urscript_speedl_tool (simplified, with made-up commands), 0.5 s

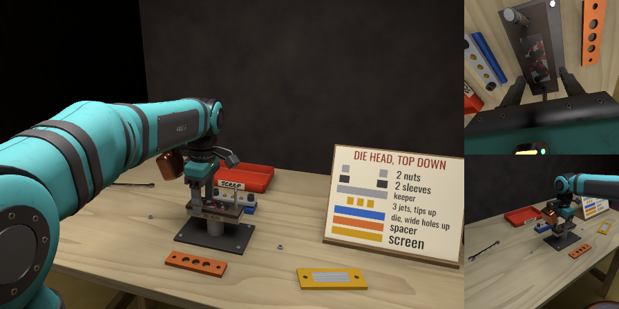R -73 428 734, -2 100 1, -32 0 -95, 67. Base. Camera 519, 0 38 93, 100 0 0

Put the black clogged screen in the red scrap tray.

speedl(in_tool([-0.006, 0.000, 0.006, 0.00, 0.03, 0.00]), a=5)
rq_move(100)
set_base([0.000, 0.000, 0.000])
